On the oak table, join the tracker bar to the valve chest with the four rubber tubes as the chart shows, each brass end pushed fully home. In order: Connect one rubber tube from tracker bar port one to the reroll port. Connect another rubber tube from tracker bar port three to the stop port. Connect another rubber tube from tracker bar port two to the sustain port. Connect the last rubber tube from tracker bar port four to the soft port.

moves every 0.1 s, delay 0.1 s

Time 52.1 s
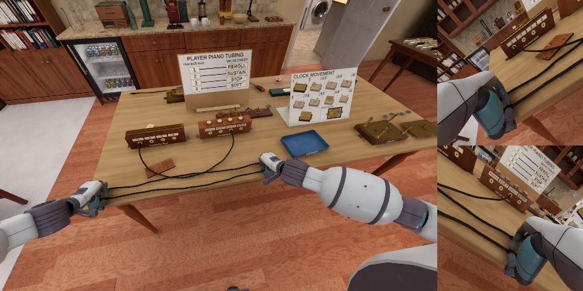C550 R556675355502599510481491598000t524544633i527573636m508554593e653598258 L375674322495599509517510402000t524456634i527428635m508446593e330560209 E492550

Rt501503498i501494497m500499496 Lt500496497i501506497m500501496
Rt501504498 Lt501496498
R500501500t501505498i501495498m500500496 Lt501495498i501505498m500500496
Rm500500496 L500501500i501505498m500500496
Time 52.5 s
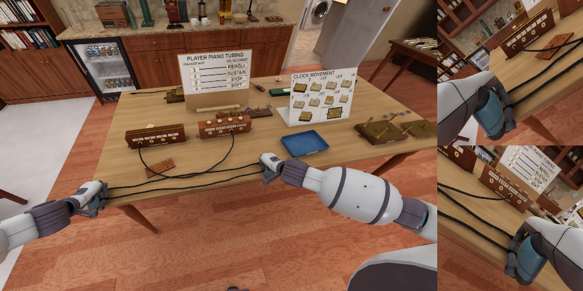C550 R556675355502599510481491598000t524544632i527571634m509553588e653598258 L375674322495599509517510402000t524456632i527430634m508446589e330560209 E492550

Rm500500496 Lm500500496
Ri501495498m500500496 L500502500m500500496
Rm500500496 Li501505498m500500496
R500501500
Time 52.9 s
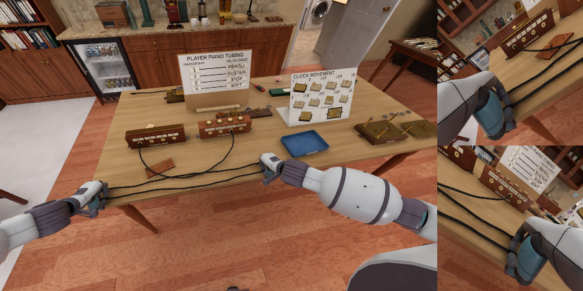C550 R556675355502599510481491598000t524544632i527571635m509554583e653598258 L375674322495599509517510402000t524456632i527430634m508446583e330560209 E492550

Rm500501497 L500501500m500500496
hold
hold
Rm500501498 Lm500498499
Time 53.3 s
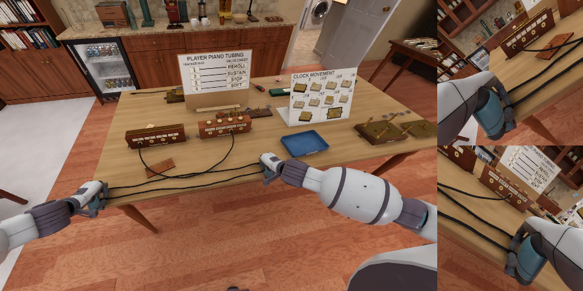C550 R556675355502599510481491598000t524544632i528571635m509555580e653598258 L375674322495599509517510402000t524456632i528430634m508446579e330560209 E492550

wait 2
R500500500t501510496i501490496m500500501 L500500500t501491496i501510495m500500501
R500498500t503516493i503484492m500500502 L500498500t502484493i503516492
R500494501t503518491i504482490m500500501 L500494500t503482491i504518490
R500490501t503519490i504481489 L500489500t503481491i504518489
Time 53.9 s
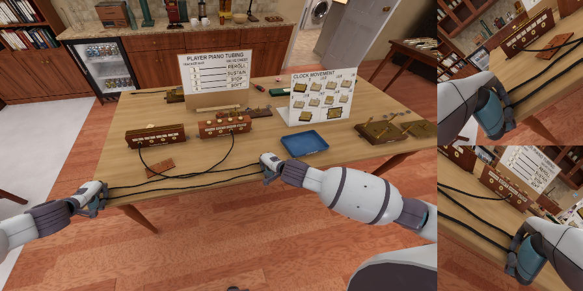C550 R556675354502600510481491598000t524545632i527570635m509555580e653597258 L375674322495599509517510402000t524456632i527430635m508444580e330560209 E492550

R500484501m500500499 L501484501t503480490i504519488m500500499
R501478503499499500500 L502479503499501500500
R501467508498498501500 L506468508497502499500
R502457513496498501500 L509458512496502498500
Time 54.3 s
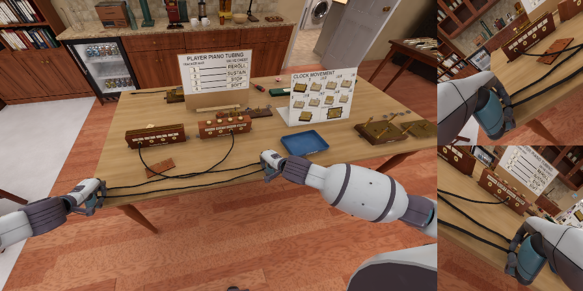C550 R556669355502600510481491598000t524545632i527570636m509555579e655595259 L376668322495599509516509402000t524455632i528430636m508444579e330556209 E492550

R502449516495497501500 L513450515496502497500
R502446518494495500500 L514448517495504497500
R500449520495491500500 L519451520495508498500
R497456521496486501500e501478520 L523457524496513498500
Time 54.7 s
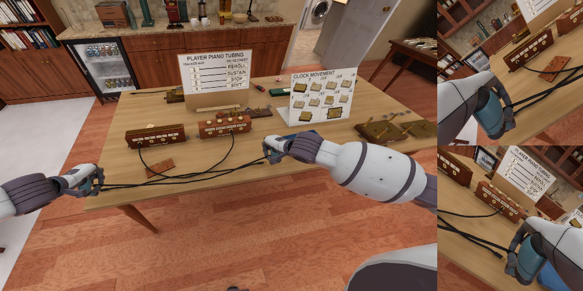C550 R556649361501600504476496597000t524545632i527570636m509555579e657586266 L381649328498600503513504401000t524455633i528430636m508444579e329550209 E492550

R494466524497479501500 L529467530498521499500
R492473527498473500500 L532474535499527499500
R489479528499469500500 L535480537499530499500
R489479529500468501500 L535480538500531499500
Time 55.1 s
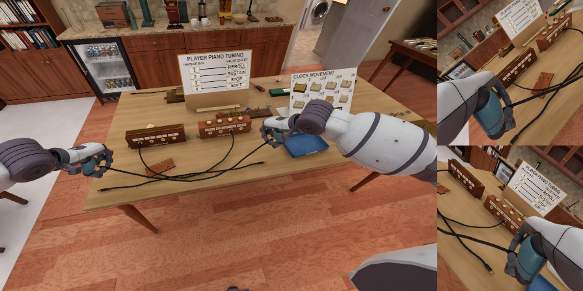C550 R554634370501600500450500587000t524545632i527570636m509555579e656579274 L392634339499600500486500401000t524455633i528430636m508444579e330558217 E492550

R489480529499468502500 L535481538500532499500
R489481529499468501500 L536481538500532499500e515530552
R488481529500468501500 L536481538500532499500
R488484528500469501500 L535484537500531499500t504482491i504520487
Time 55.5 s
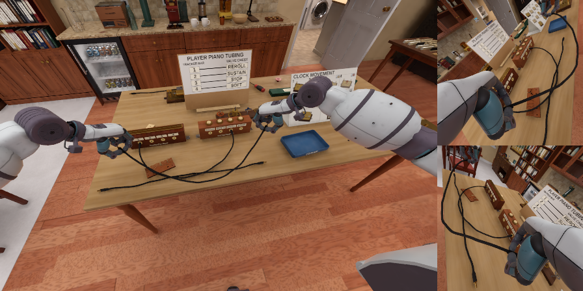C550 R550626381501600500417501556000t524545632i527570636m509555579e649581286 L407626354499600500444499417000t524455633i528430636m508444579e335572235 E492550

R487495525499472500500 L532495534499529500500
R487509523498475499500 L527508532499525500500
R486528520498480498500 L521527528499521500500
R484543517498483498500 L516542525498517501500
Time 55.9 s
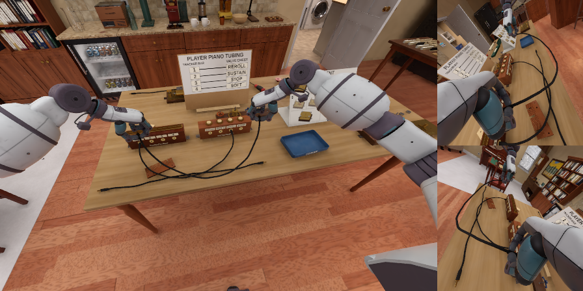C550 R545624392500600500402500519000t524545632i527570636m509555579e636585301 L420624368499600499416499446000t524455633i527431636m508444579e345582259 E492550

R483552515499486498500 L514551522498514502500
R484554515499487498500 L512553522498513502500
R486554515499488497500e466515519 L510552521499511501500e527518528
R487551515500490497500e467512517 L508550520499509501500
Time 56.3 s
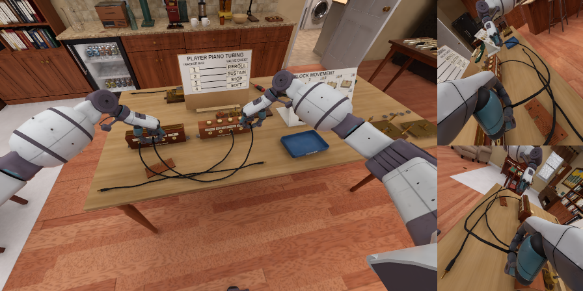C550 R539643399503600497400503497000t524545632i527570636m509555579e622593310 L426643378498600496406496466000t524455633i527431636m508444579e357592272 E492550

R491544514500494498500e473511512 L504543517500506501500
R494534511500497499500 L501535513500503501500
R498523507 L499524507500501501500
R499512504 L500513504
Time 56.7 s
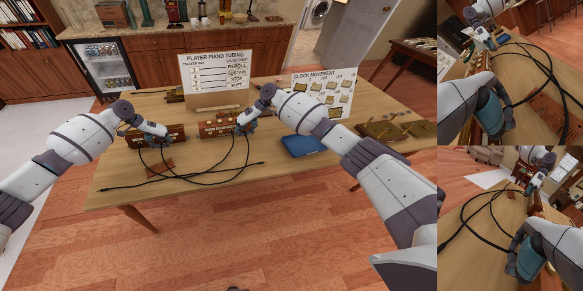C550 R535663404505600496401505486000t524545632i527570636m509555579e608598316 L428663385496600495403495476000t524455633i527431636m508444579e368598281 E492550

R501504502
hold
R500501500501500500500
hold
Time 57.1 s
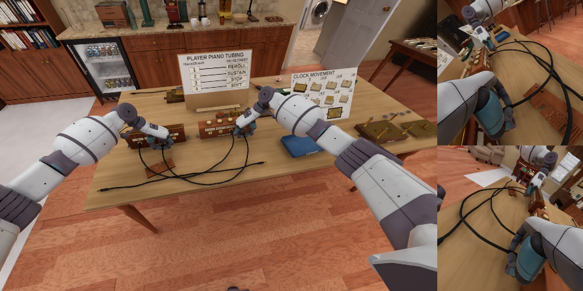C550 R535665405506600497401505486000t524545632i527570636m509555579e607598317 L428664386496600495403495476000t524455633i527431636m508444579e369599281 E492550

hold
hold
R499499505498501500500t505519490i504481488 L498499506499499500500
R498498510496502499500 L497499511497499500500
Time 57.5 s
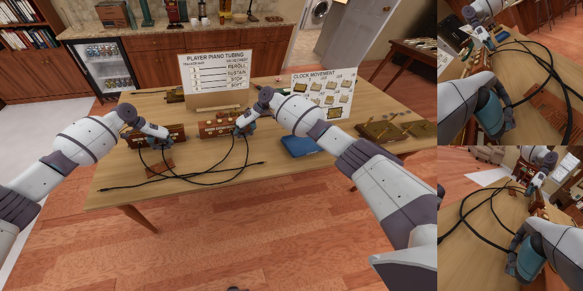C550 R535665406506600497401505487000t524545632i527570636m509555579e607598317 L428664387496600495403495475000t524455633i527431636m508444579e369599282 E492550

R497498511 L498499512
R498501508 L498500508
R499501506 L499500505
R499498505 L499498504
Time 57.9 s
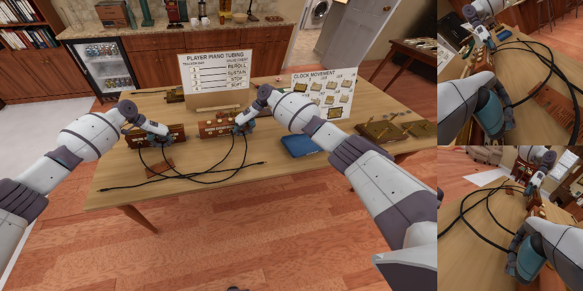C550 R534665409506600494401506488000t524545632i527570636m509555579e602597320 L427664390496600492403494475000t524455633i527431636m508444579e372598285 E492550

R499498504 L499499504
R500501503 L499501504
R499501503502500500500 L500500504502500500500
R500500503504500501500 L500500503503500501500
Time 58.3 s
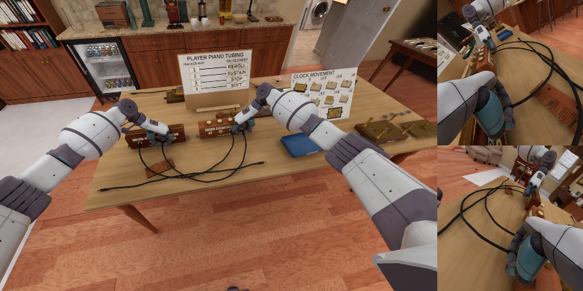C550 R534665411506600495401506488000t524545632i527569636m509555579e601597321 L427664392496600493403494475000t524455633i527431636m508444579e373598286 E492550

L499499501503500501500
L499499501
R499500501 L499500501
hold
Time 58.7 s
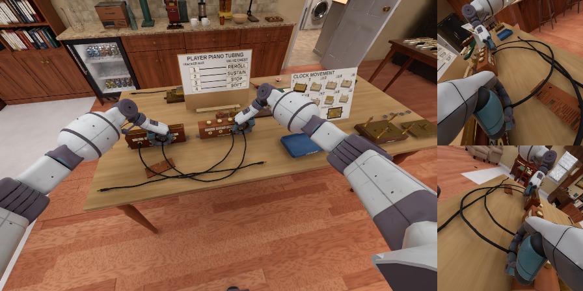C550 R534665412506600498401505488000t524545632i527569636m509555579e602597321 L427664392495600496403494475000t524455633i527431636m508444579e372598286 E492550

R500500501501500499500t504518492i504483489 Lt503483492i504519487
R500500500506500497500t503514494i503486492m500501499 L500499501505500504500t503487495i504515490
R500499500512499496500t503510496i502489494 L500499501509501509500t502491497i502513492
R500499499515499497500t502508496i501491494 L500499500512501509500t502492498i502511493
